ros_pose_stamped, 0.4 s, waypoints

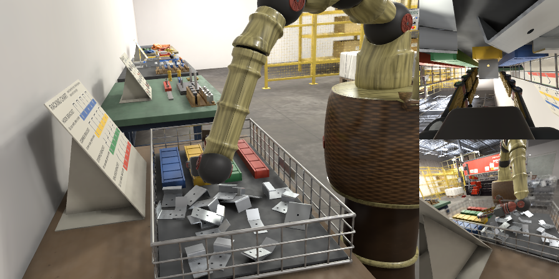R 576 227 86, 39 -86 -33, 91 41 0, 58. Base. Camera 264 1210 500, 26 -91 -31, -97 -25 -6
pose: {position: {x: 0.5762, y: 0.2268, z: 0.0861}, orientation: {x: 0.442, y: 0.684, z: -0.316, w: 0.487}}
gripper: {position: 0.0582}
base: {forward: 0.0000, left: 0.0000, turn_left: 0.000}

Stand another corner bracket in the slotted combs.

pose: {position: {x: 0.5727, y: 0.2271, z: 0.1116}, orientation: {x: 0.455, y: 0.690, z: -0.315, w: 0.467}}
base: {forward: 0.0001, left: -0.0001, turn_left: 0.000}
